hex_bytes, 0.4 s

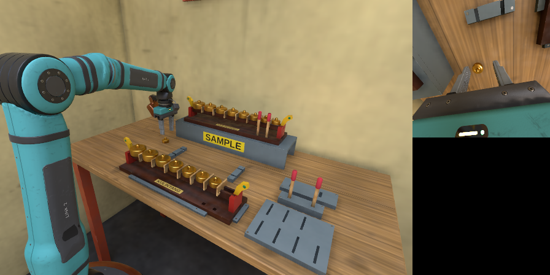R -184 398 972, 0 100 -1, -56 0 -83, 52. Base. Camera 479, 1 41 91, 100 -1 0

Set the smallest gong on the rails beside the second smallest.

722790928800800800878800800800
